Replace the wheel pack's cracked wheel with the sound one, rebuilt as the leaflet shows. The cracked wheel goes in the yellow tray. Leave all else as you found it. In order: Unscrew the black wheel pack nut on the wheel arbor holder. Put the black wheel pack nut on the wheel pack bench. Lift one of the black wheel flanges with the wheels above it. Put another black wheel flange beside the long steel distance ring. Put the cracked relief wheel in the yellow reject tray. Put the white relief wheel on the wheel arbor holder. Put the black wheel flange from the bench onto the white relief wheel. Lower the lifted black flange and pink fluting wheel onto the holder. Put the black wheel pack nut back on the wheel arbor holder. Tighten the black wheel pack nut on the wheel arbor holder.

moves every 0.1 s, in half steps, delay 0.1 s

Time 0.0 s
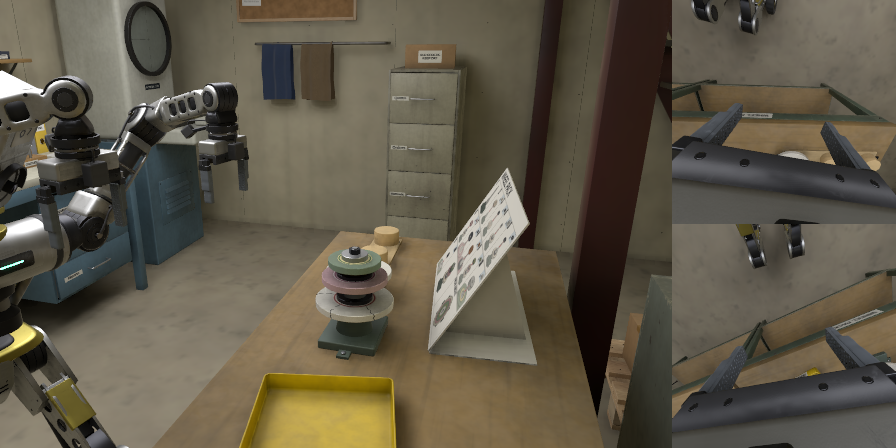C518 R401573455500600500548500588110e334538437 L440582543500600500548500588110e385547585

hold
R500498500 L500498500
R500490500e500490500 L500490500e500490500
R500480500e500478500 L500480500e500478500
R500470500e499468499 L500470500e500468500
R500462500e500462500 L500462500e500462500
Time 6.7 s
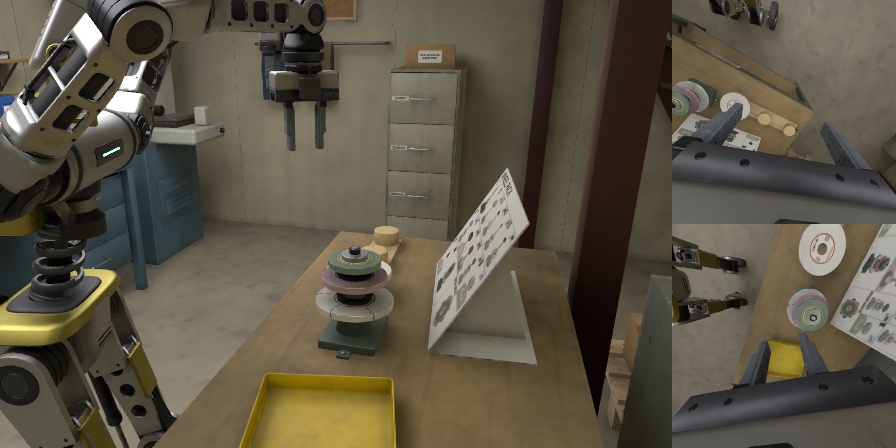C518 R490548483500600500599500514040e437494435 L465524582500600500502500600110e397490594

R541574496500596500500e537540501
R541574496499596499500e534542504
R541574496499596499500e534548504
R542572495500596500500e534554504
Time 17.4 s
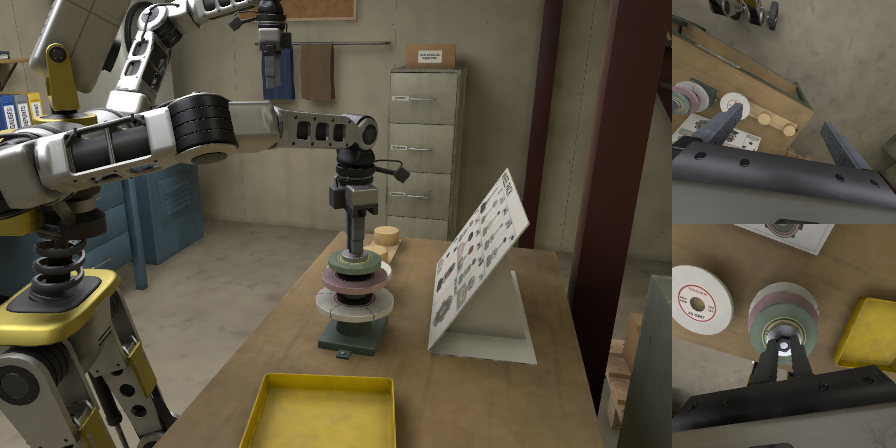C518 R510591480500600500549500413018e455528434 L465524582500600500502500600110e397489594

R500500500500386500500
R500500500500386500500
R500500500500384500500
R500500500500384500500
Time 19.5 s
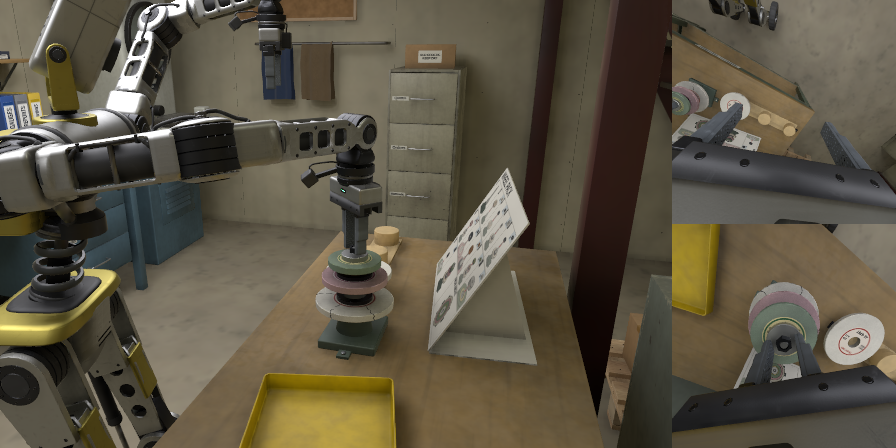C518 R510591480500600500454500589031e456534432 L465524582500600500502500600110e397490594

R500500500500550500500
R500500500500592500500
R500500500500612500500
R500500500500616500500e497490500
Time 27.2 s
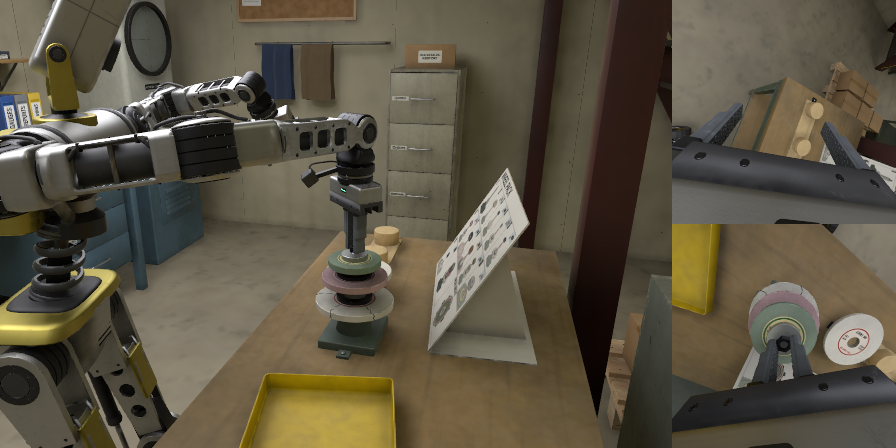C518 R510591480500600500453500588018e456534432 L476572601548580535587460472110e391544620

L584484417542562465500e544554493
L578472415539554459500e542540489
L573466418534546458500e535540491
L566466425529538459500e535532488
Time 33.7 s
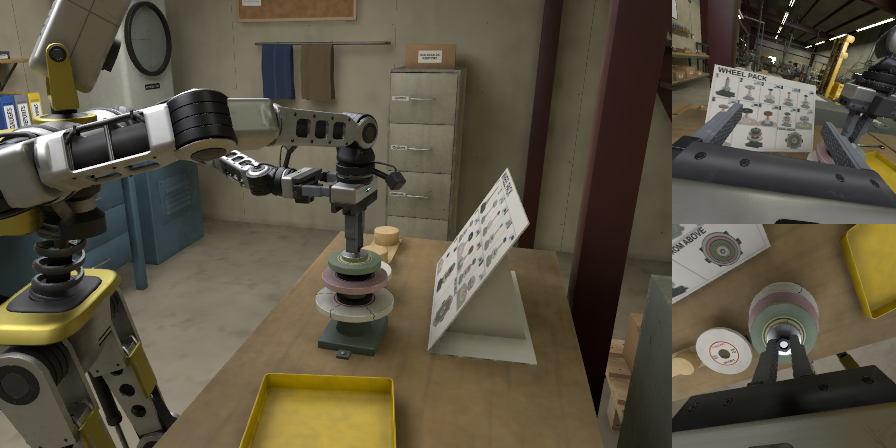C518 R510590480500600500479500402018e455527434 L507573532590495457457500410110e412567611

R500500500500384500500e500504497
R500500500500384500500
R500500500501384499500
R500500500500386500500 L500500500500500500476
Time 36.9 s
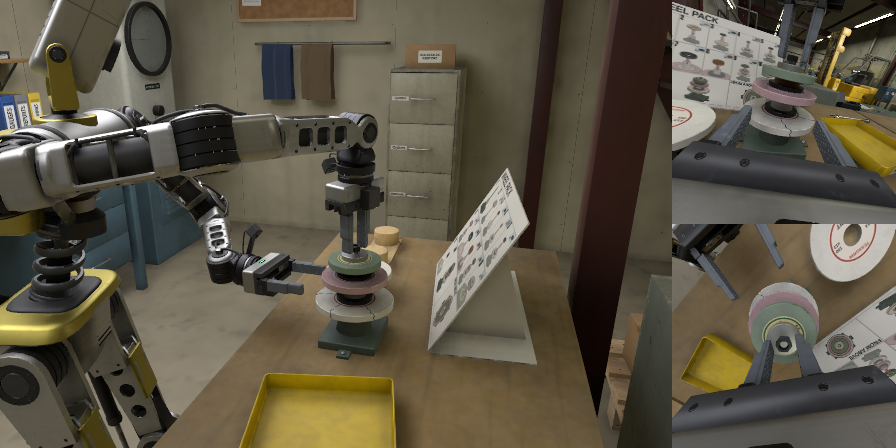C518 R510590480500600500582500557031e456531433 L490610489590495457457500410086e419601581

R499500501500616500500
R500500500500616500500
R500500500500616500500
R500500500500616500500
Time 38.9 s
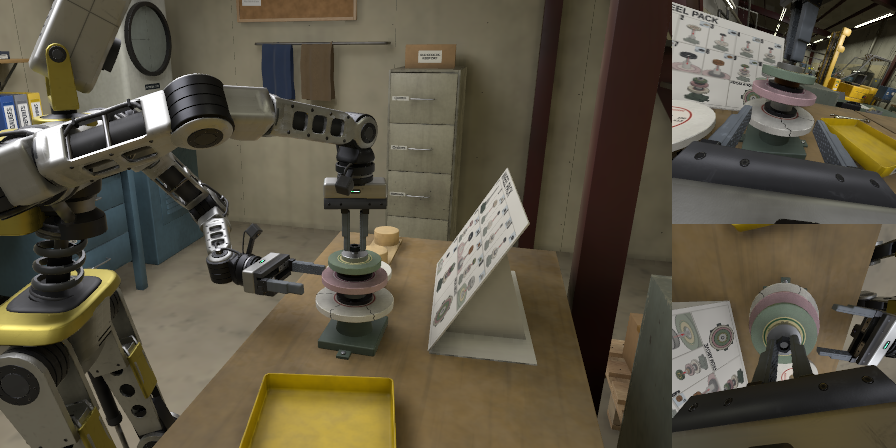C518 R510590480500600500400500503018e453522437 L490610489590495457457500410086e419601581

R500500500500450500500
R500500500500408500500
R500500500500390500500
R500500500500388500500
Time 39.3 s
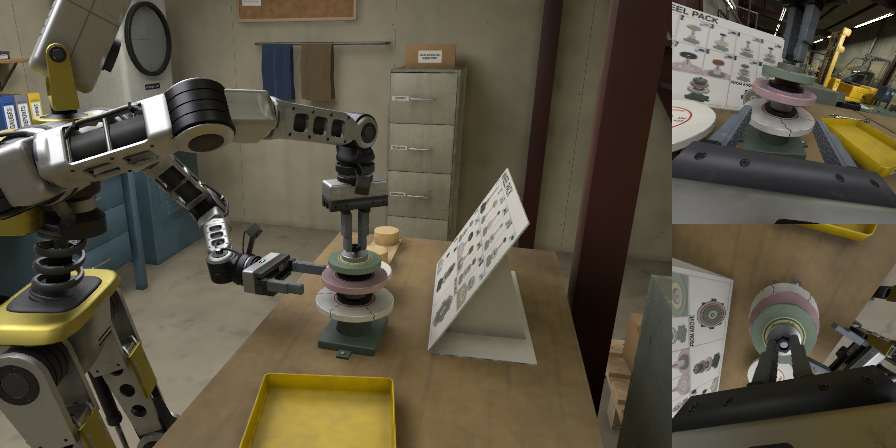C518 R510590480500600500415500448018e454524436 L490610489590495457457500410086e419601581

R500500500500388500500
R500500500500386500500
R500500500500386500500
R500500500500386500500
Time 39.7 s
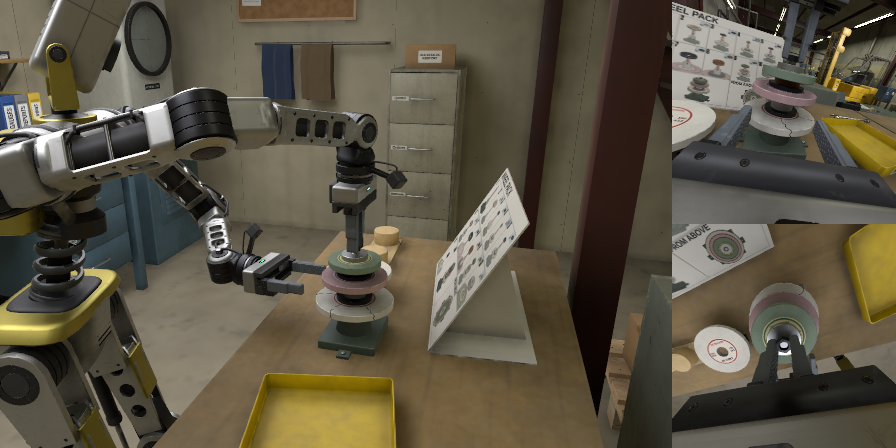C518 R510590480500600500483500401018e455527434 L490610489590495457457500410086e419601581

R500500500500386500500
R500500500500388500500
R500500500500388500500
R499500499500386500500
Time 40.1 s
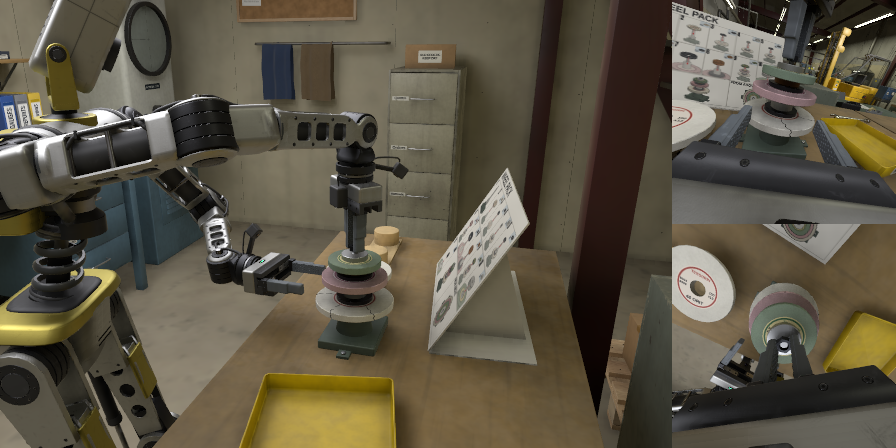C518 R510590481500600500563500422018e455529433 L490610489590495457457500410086e419601581

R499500499500386500500
R500500500500386500500e500502500
R500500500500386500500
R500500500500386500500
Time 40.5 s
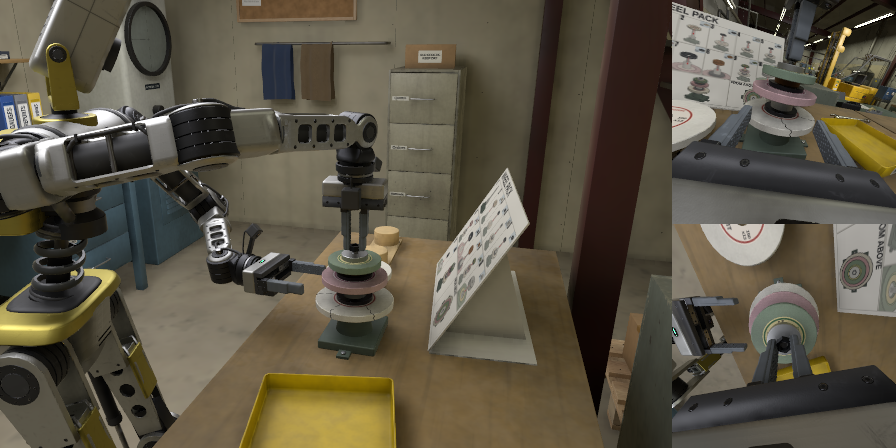C518 R510590481500600500600500496018e456530433 L490610489590495457457500410086e419601581

R500500500500388500500
R500500500500388500500
R501500499500386500500
R501500499500386500500
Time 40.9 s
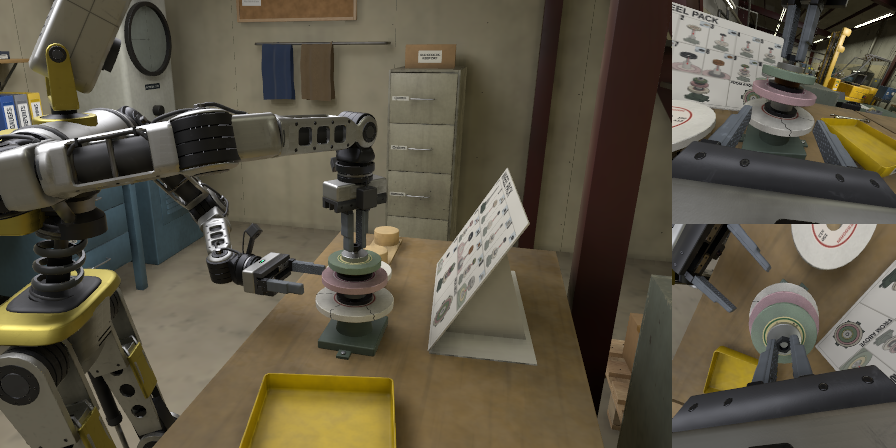C518 R510590481500600500569500573018e456532432 L490610489590495457457500410086e419601581

R501500499500386500500
R500500500500386500500
R500500500500388500500
R500498500500396500500
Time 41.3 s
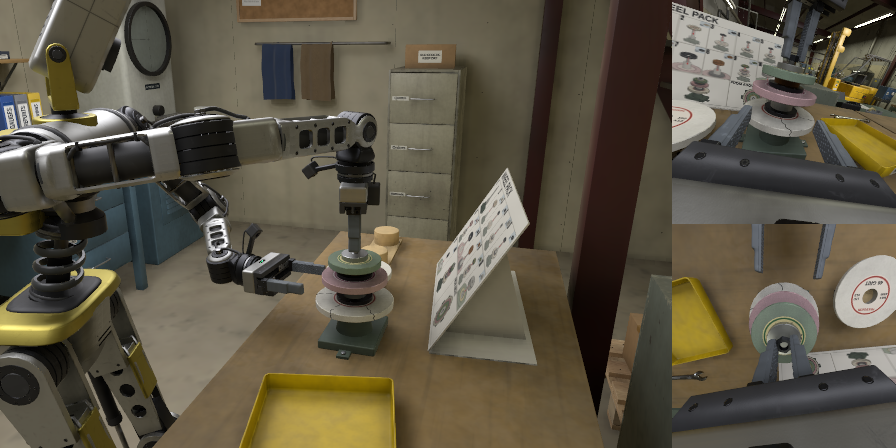C518 R510590480500600500490500600018e456534432 L490610489590495457457500410086e419601581

R500496500500434500500
R500494500500476500500
hold
hold
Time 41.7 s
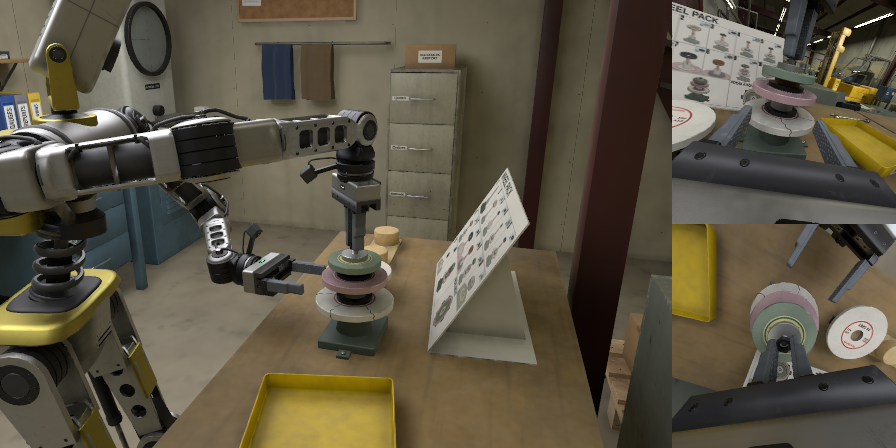C518 R510589480500600500462500592018e456534432 L490610489590495457457500410086e419601581

hold
R496480496500502500500
R487464491500506500500e495470485
R469472478500518500500e492470458
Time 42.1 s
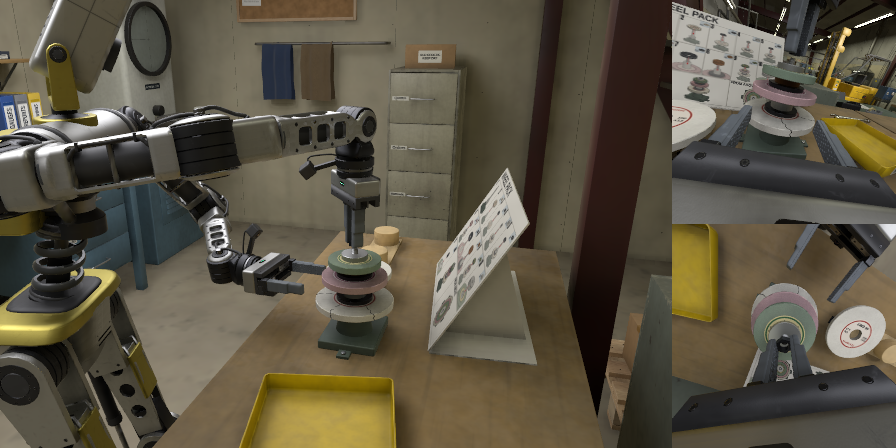C518 R508585479500600500464500593018e456531430 L490610489590495457457500410086e419601581

R451492465500528500500
R442504454501534501500
R438506453501538501500
R435506453500538503500
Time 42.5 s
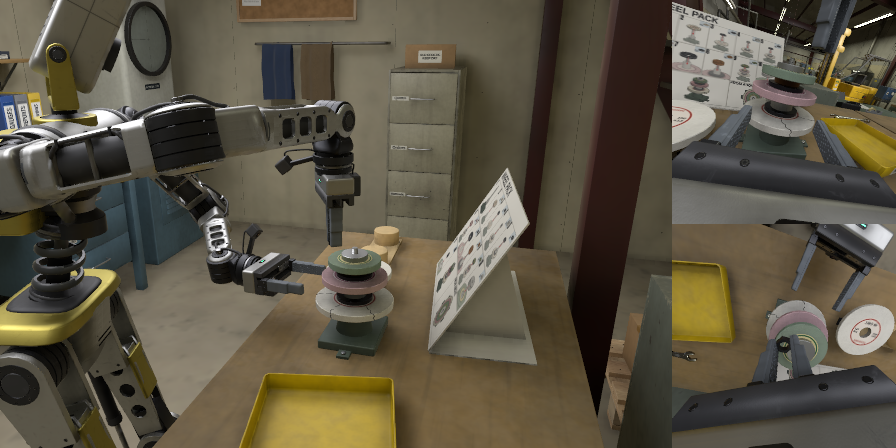C518 R497585471501600500487500599018e452527414 L490610489590495457457500410086e419601581

R436508451499538501500
R436508451499538501500
R436508451500538500500
R436508454501538501500
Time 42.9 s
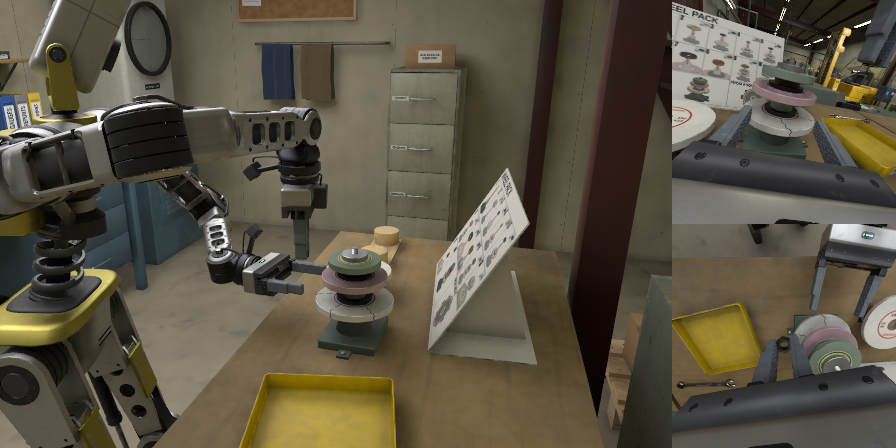C518 R483587460501600500516500599018e445526399 L490610489590495457457500410086e419601581

R439510454500538503500e461494444
R442516457499538501500
R445522459500538500500 L504500498
R448530462500538500500 L522500490
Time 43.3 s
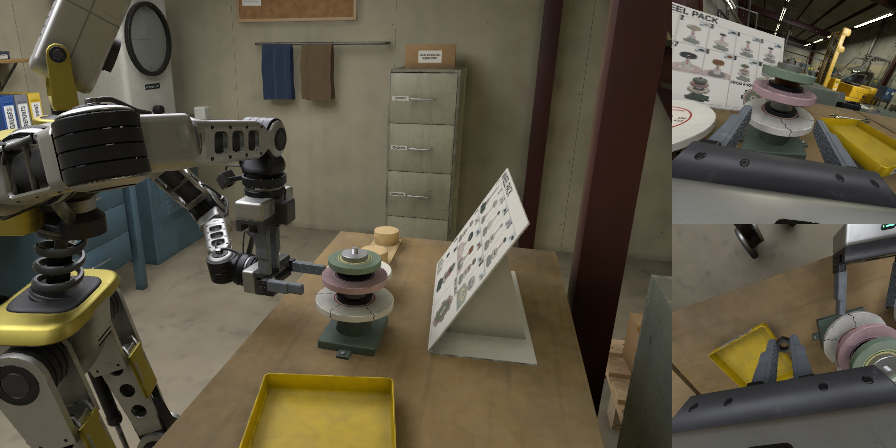C518 R470590451501600500543500590018e437526387 L490610489590495457457500410086e419601581

R454538465500538503500 L543500479
R460550470500538503500 L556500473
R467562476500536500500 L562502472
R478580483500536500500e494528486 L559502472
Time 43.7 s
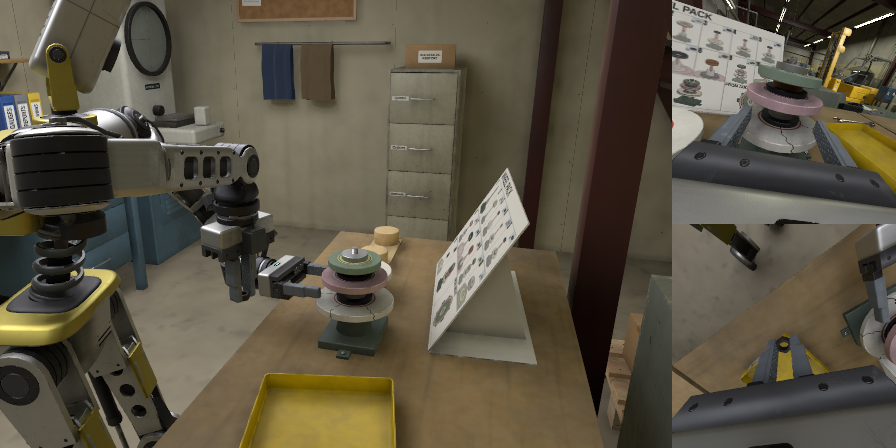C518 R461601444500600500567500574018e431531380 L502610484590495457457500410086e425601574

R488594489500536500500 L552500477
R496602496500536500500 L537500482
R499604499500532500500 L523498489500500500494
R499592501500526500500 L512492495
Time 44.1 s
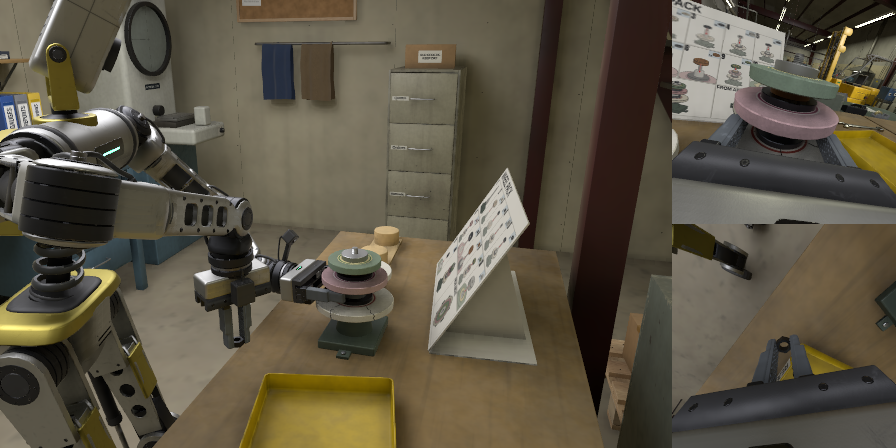C518 R459622442499600500584501554018e434540381 L511610480590495457457500410080e430600568

R500574500501520499514 L505488497500500500460
R500550500e510520509 L500492500499500501460
R500532500 L499494499500500500490
R500514500499500499500 L500494500500500500490
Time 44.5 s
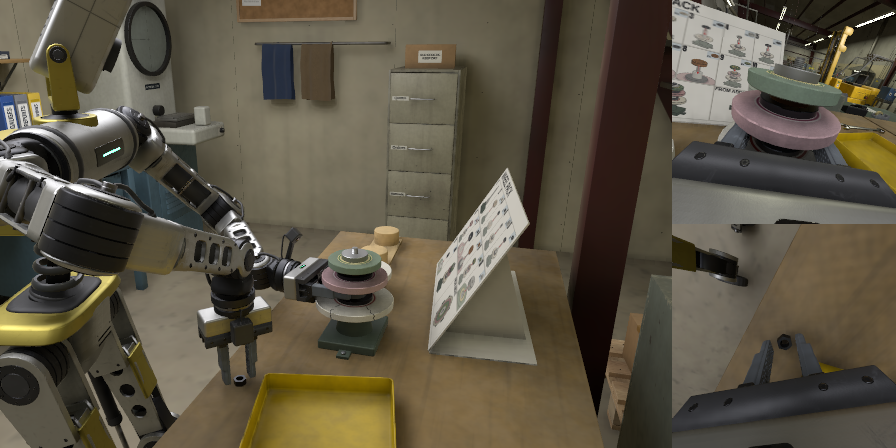C518 R459635443500600500588500547032e436546383 L511609480590496457457500410069e430600568

L499494499500500500490
R499498501500500500500
hold
hold
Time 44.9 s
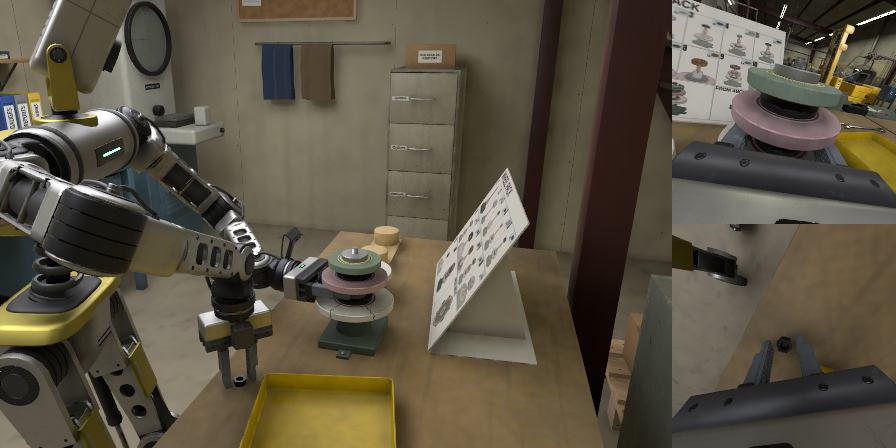C518 R459635443500600500589500546032e437546383 L511609480590497457457500410069e431600568

hold
R499500499
L500494500
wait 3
L500478500
L500460500
L500436500
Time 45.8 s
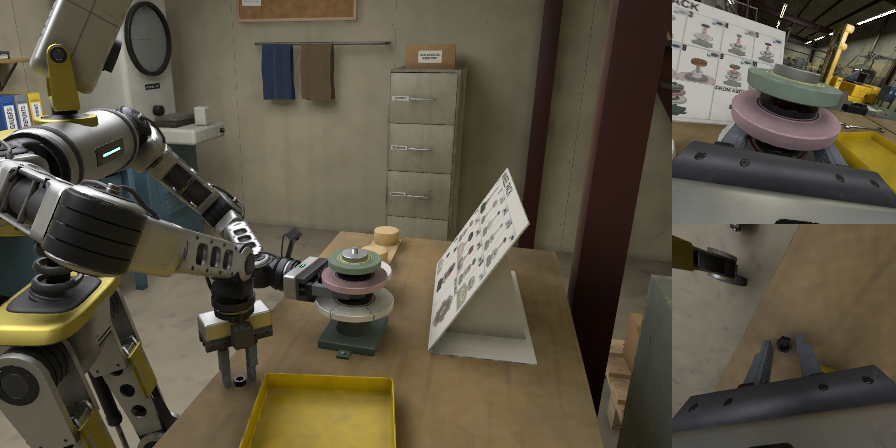C518 R459635443500600500589500546032e437546383 L511607480590497457457500410069e431599568

L500420500
L500412500e528468511
R500494500 L500416503e525466511
R501470501501502499500 L501430517498498496500e517470517
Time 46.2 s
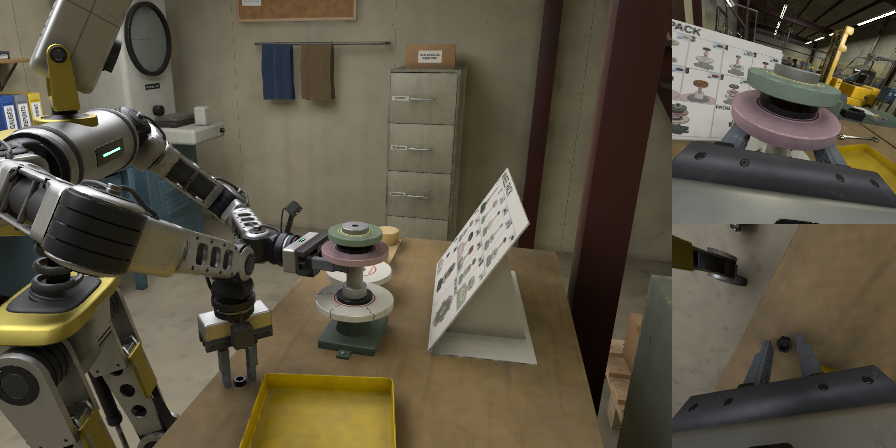C518 R459635443500600500589500546032e437546383 L511591480590497457457500410069e437592571

R503440503501508496540 L505444539498494496500
R512414511505526483540 L511466569500492497500
R522398520510546471540 L514484593499490499500
R530392527515560465525 L516494605499486499500
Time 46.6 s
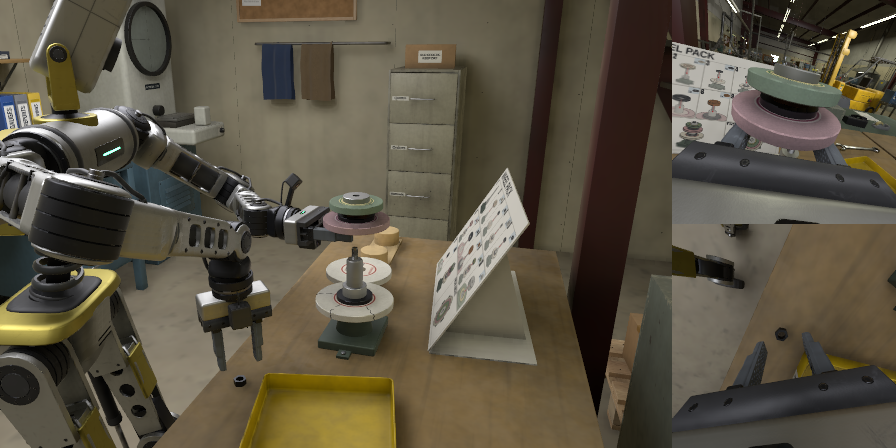C518 R461621444509600502594491534074e432539379 L513582491592497461461500408069e435587581

R536396532521568465500 L516494608500486497500
R543408538525572469500e506470511 L518492609500486497500
R552420546528572471500e524474527 L518494609500486497500
R557438556533572478500e536484537 L518494607499488499500
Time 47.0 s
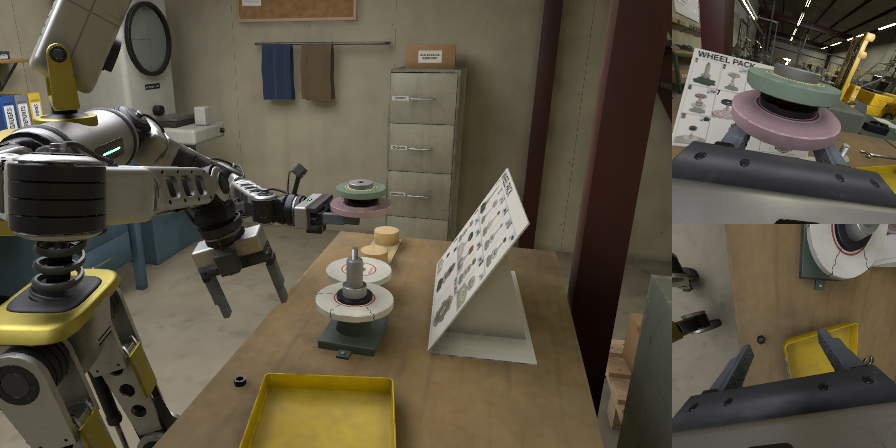C518 R470599452536593506592466481090e433533381 L517582514596496471471500404069e427583594

R560456562537574485500e545494548 L516494608499488499500
R562470563541574490500e549502557 L516494608500486497500
R561480564542574495500e547510558 L518494609500486497500
R563486564544574499500e545516561 L518492609501486499500
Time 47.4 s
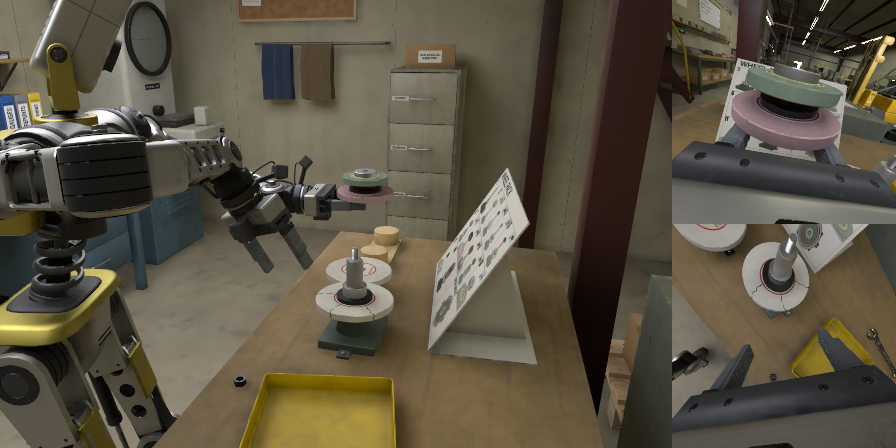C518 R484590465549587507562471427090e443533393 L520582538598496480480500402069e418577604

R565494563541572502500e542518564 L516492608501486499500
R563516553533562505500 L515494607500486497500
R561540540524546506500 L515492601500486497500
R550552523513526503500 L512492583500488497500
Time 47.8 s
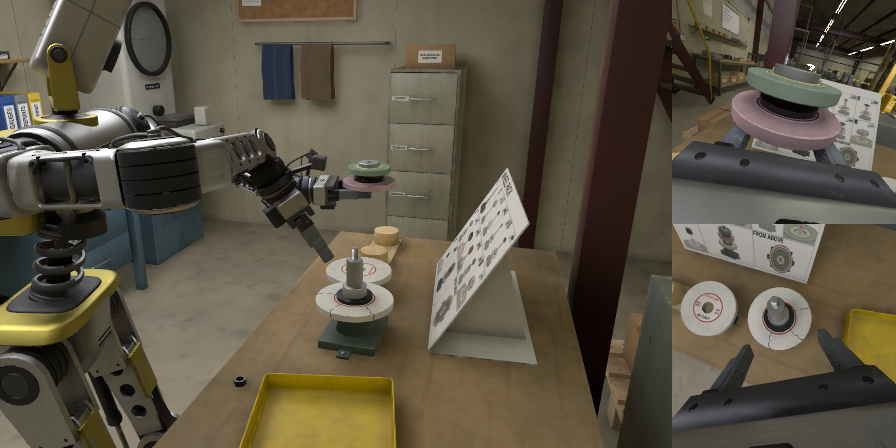C518 R498592478550586506519496402090e451539406 L524582562599496490490500401069e411571610

R533550508 L508492558500492497500
R516532500 L502492528
L499490510
hold
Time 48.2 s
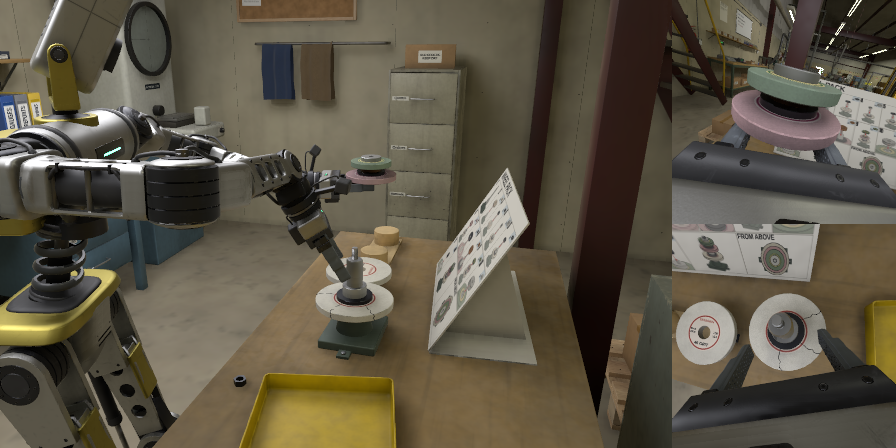C518 R504601480549587505512500401090e453543410 L526581572600496494494500400069e409570611

hold
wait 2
R497498497 L497492497
hold
hold
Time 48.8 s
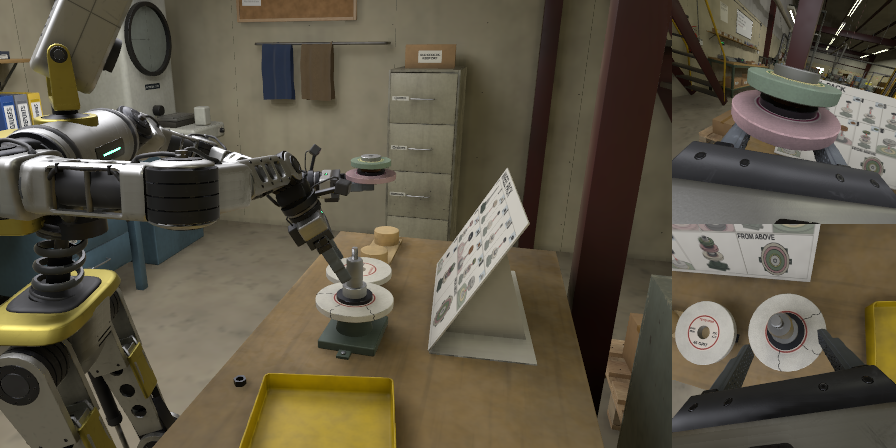C518 R504600480550587506512500401090e453543409 L525581572600496494494500400069e409570612

R499498499 L499492499
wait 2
R511520499
R523542501
R526552501
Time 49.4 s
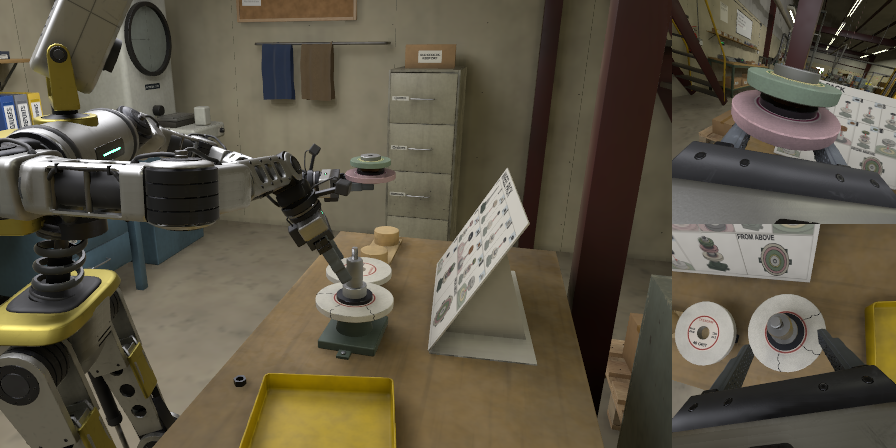C518 R506603480550587505512500401090e453546410 L525581572600496494494500400069e409570612

R524546503
R518534500
R511522502
R504510501
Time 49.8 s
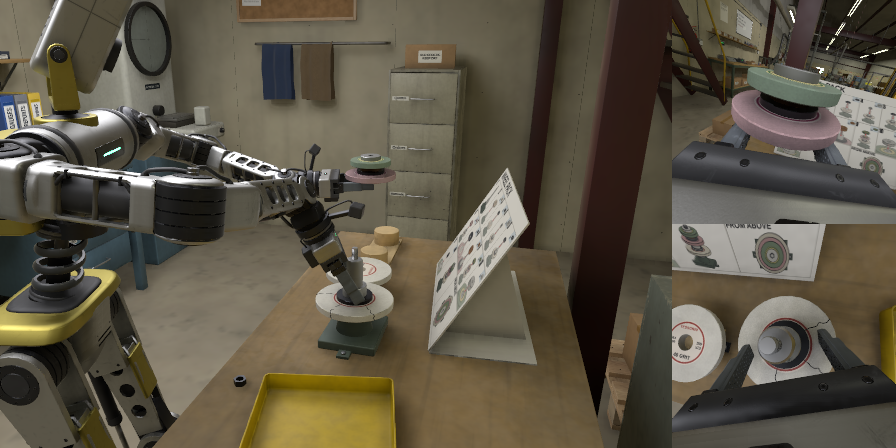C518 R511612480549587505512499401090e454550413 L525581572600496494494500400069e409570612

hold
hold
R499498499500500500460
R499498499500500500460
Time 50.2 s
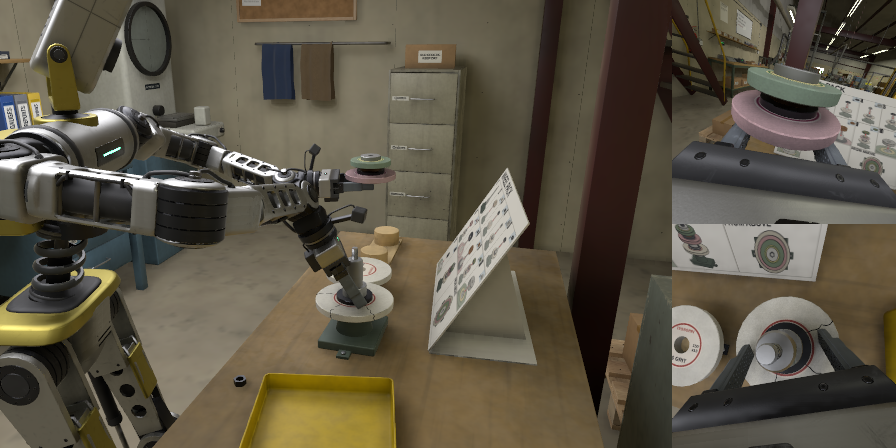C518 R511613481550587506512500401088e454551413 L525581572600496494494500400069e409570612

R499498499501500499460
R499498499501500499490
R499498499500500500490
R499498499500500500490
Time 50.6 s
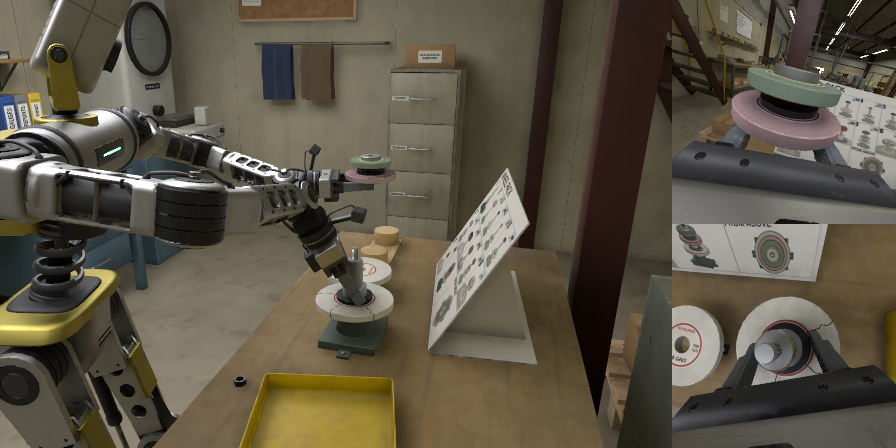C518 R511613481550587506512500401069e454551413 L525581572600496494494500400069e409570612

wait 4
R500482500
R500462500e501472499
R499438499
R499420499
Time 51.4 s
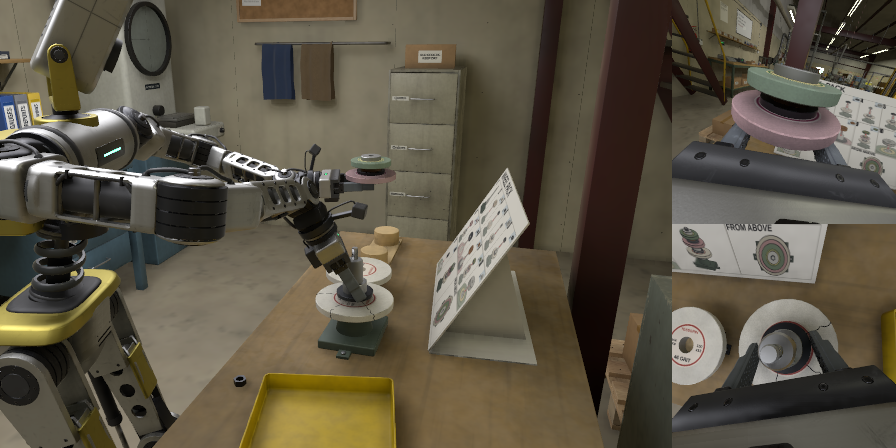C518 R511609481550587506512500401069e454546413 L525581572600496494494500400069e409570612

R499414499
R499414499
R494416498500502500500
R488422492500504500500
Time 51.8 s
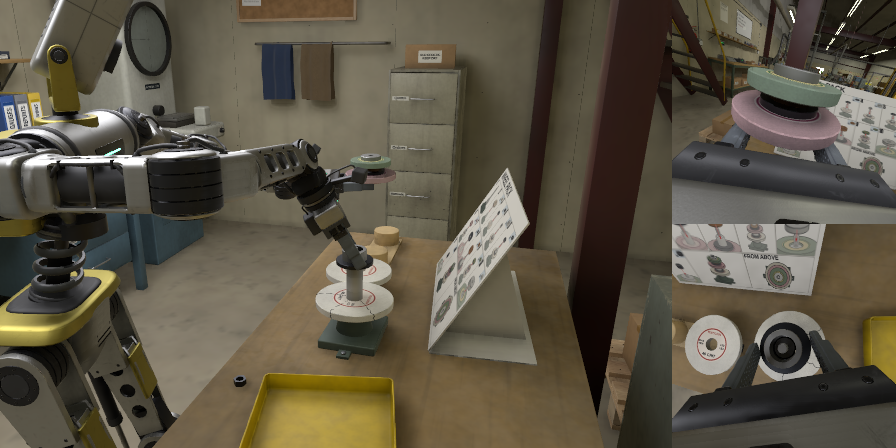C518 R511591480550587506512500401069e453538412 L525581572600496494494500400069e409570612

R465446477500508500500
R441472461500512500500
R423492448500516500500
R414500440500518500500
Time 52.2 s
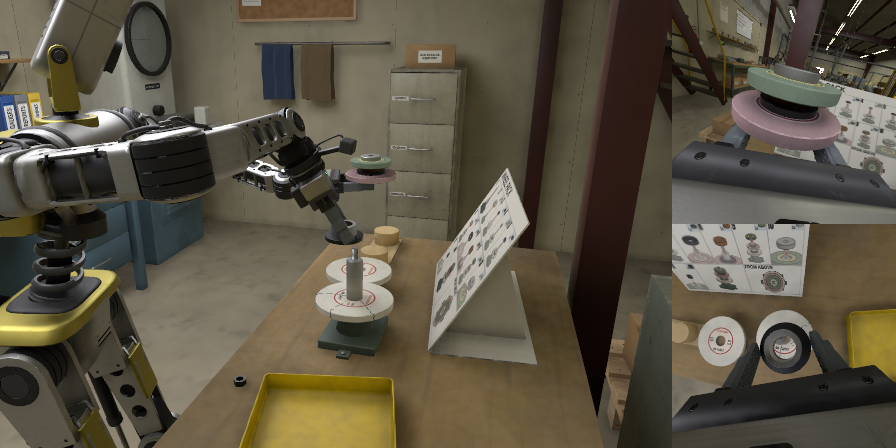C518 R502581474550587502505500400069e449533403 L525581572600496494494500400069e409570612

R410512439500520500500e470496444
R413524441500520500500e470502447
R423546448500518500500e476516460
R435568456499514501500e483528468
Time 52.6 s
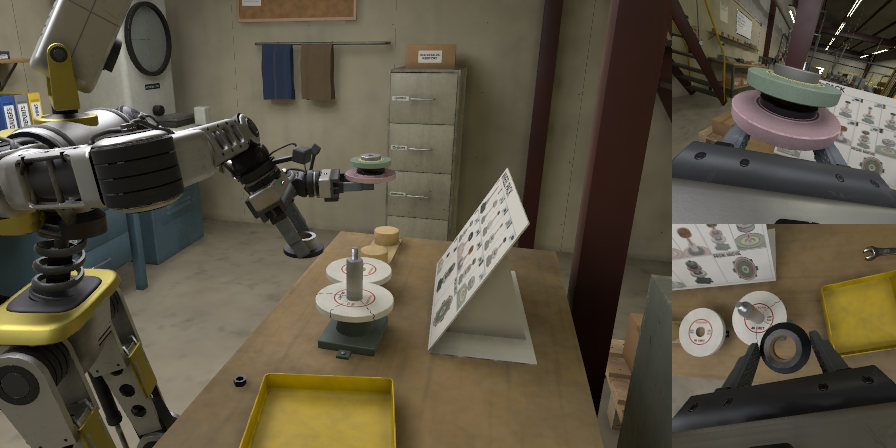C518 R484585462550586496491500400069e443534392 L525581572600496494494500400069e409570611

R454586470499510501500
R471594482500506500500
R484598491
R493598496
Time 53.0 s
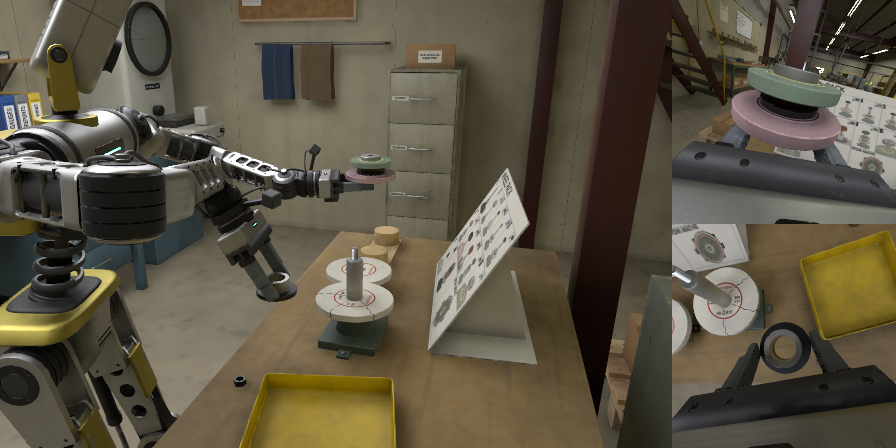C518 R476604456550586492484500401069e442545390 L525581572600496494494500400069e409570612

R497598500501500501500e505552512
R497596500e505548518
R497580500500500500500e504542514
R497558500e501534508
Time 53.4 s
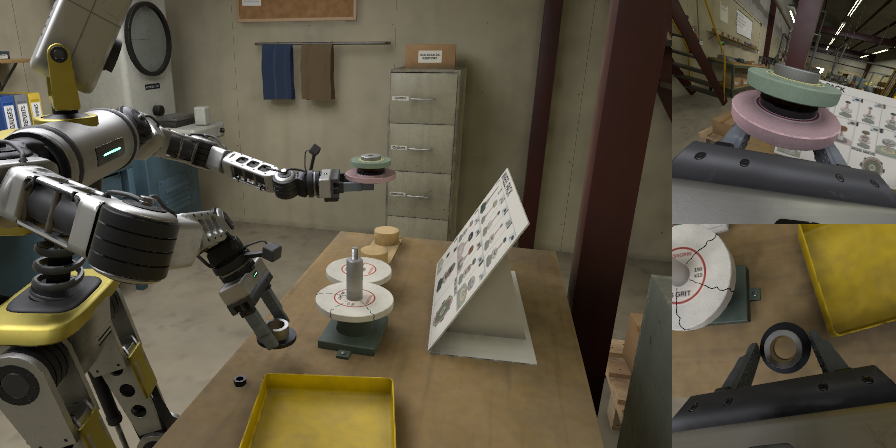C518 R476626456549587492484500401069e443556392 L525581572600496495494500400069e409570612

R497536500e500520506
R497524500500500500519
R499510499
hold
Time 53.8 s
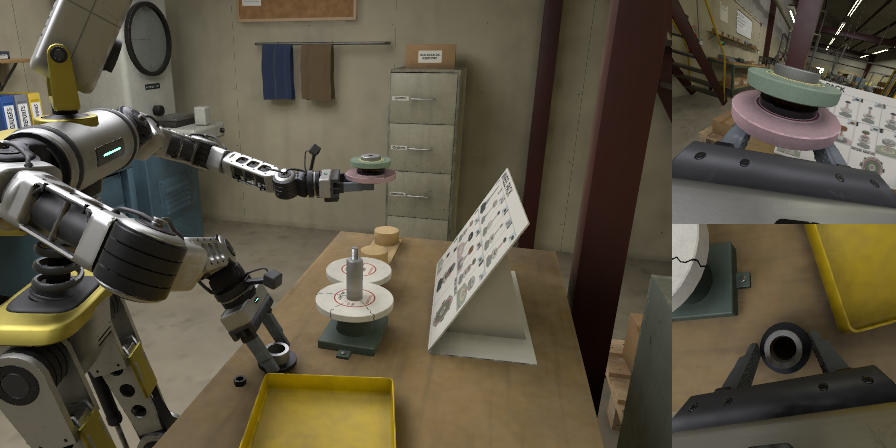C518 R476634456549587492484500401084e443559394 L525581572600496494494500400069e409570612

hold
hold
hold
R487474502
R476452503500498503500
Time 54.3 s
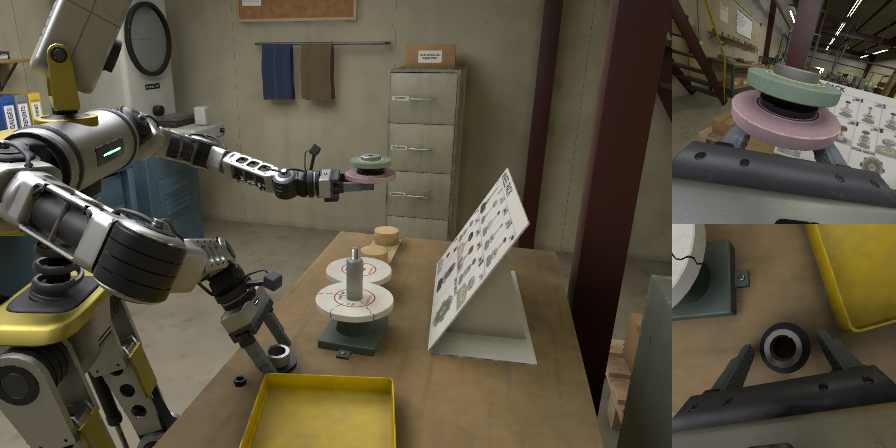C518 R475633456549587492484500401088e443558393 L525581572600496494494500400069e409570612

R475460504503484518500
R479478506505470537500
R483484507511470536500
R485484508519476527500
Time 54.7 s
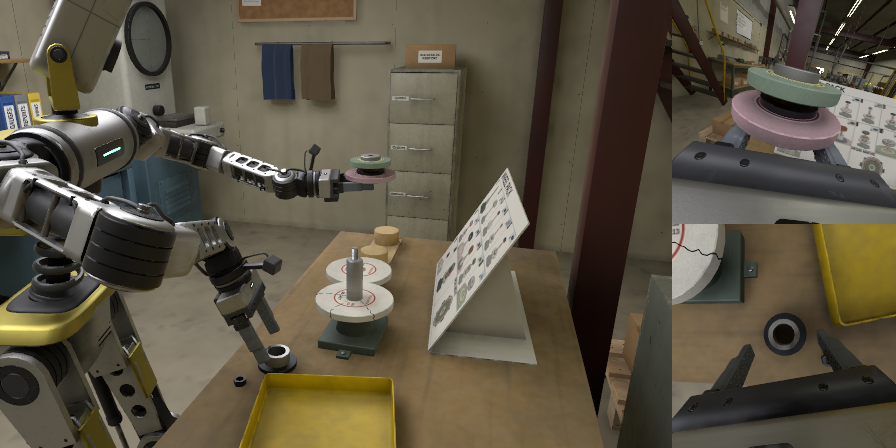C518 R470626457534594500498501400088e441552388 L525581572600496494494500400069e409570612

R485484511527476527500
R485482514536474529460e467486462
R488480519544476526460
R491480522552480520463
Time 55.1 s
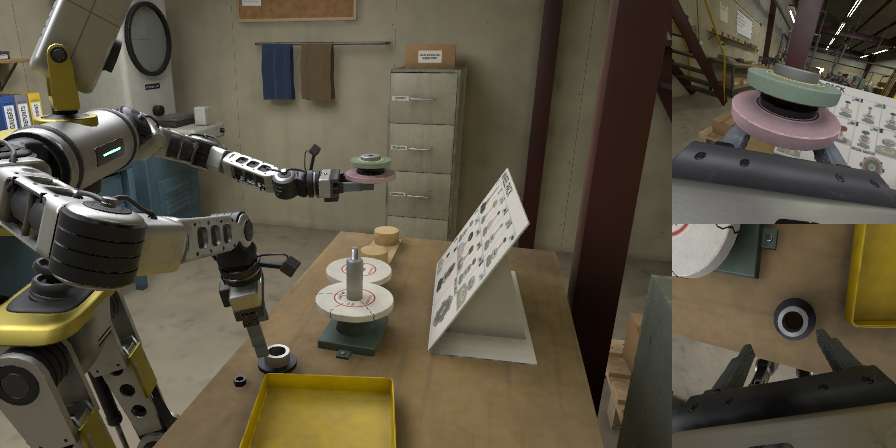C518 R468622460512596526514524404058e434550380 L525581572600496494494500400069e409570612

R494480522557484511500
R499478523560490505500
R503478524559498499500
R507480522560504492500
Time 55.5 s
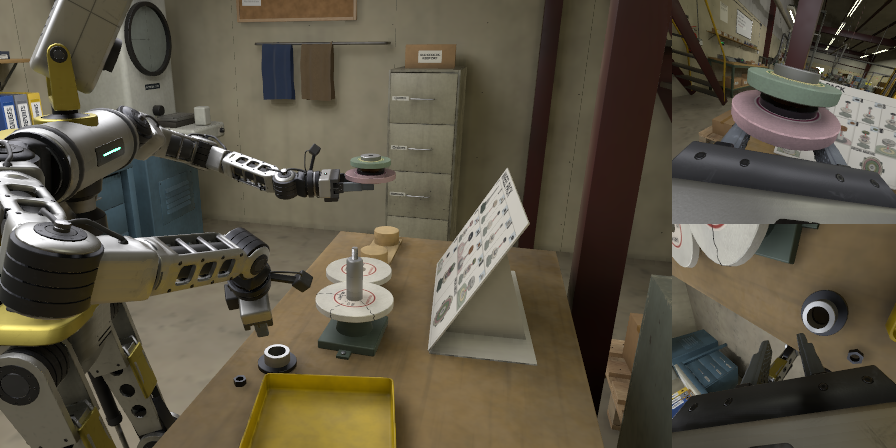C518 R467618465500577564519563425036e424557373 L525581572600496494494500400069e409570612

R511482521556510485500
R515482519551518481500
R518484519545524479500
R519486517538530478500
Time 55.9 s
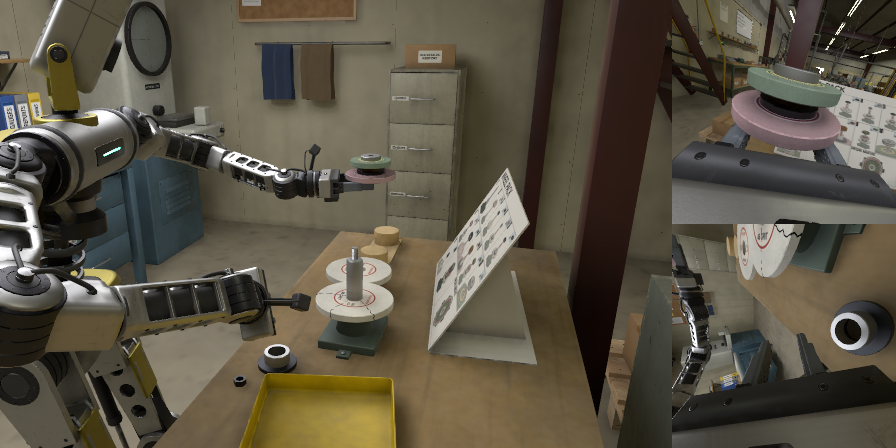C518 R470614470515544588522586453036e414569371 L525581572600496494494500400069e409570612

R522490517530538478500
R525494514521544479500
R528500514513550485500
R531504514509556492500
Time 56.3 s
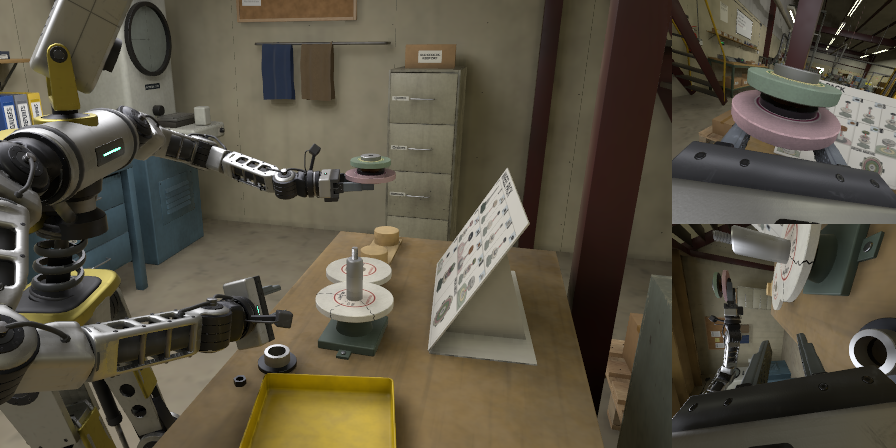C518 R476613473547522586523590464036e404582374 L525581572600496494494500400069e409570612

R532504512513560498500
R530504508521562503500
R524502506531560504500
R521502503537558503500
